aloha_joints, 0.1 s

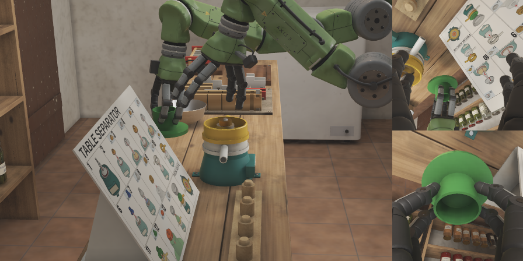R joints -13 30 38 42 139 122 37, 664 -60 158, 17 7 -98, -39 92 0, 44, tips 19 -30 146, 18 30 146, -18 30 146, -18 -31 146. L joints -10 -11 72 72 119 149 -11, 541 119 249, 33 -6 -94, 73 65 22, 126, tips 18 74 147, 18 -74 146, -18 -74 146, -18 74 146. Torso joints 733. Base. Camera 444 1362 594, 10 -94 -32, -100 -9 -3
[-0.172, -0.193, 1.254, 1.264, 2.074, 2.603, -0.199, 1.00, 0.018, 0.074, 0.147, 0.018, -0.074, 0.146, -0.018, -0.074, 0.146, -0.018, 0.074, 0.146, -0.218, 0.516, 0.656, 0.731, 2.435, 2.137, 0.653, 0.35, 0.019, -0.030, 0.146, 0.018, 0.030, 0.146, -0.018, 0.030, 0.146, -0.018, -0.031, 0.146, 0.733, 0.000, 0.000, 0.000]

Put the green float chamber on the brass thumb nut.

[-0.172, -0.194, 1.256, 1.265, 2.073, 2.604, -0.199, 1.00, 0.018, 0.073, 0.147, 0.018, -0.074, 0.146, -0.018, -0.074, 0.146, -0.018, 0.074, 0.146, -0.202, 0.364, 0.883, 0.784, 2.292, 2.364, 0.496, 0.23, 0.019, -0.020, 0.143, 0.018, 0.016, 0.142, -0.018, 0.015, 0.142, -0.018, -0.015, 0.143, 0.733, 0.000, 0.000, 0.000]
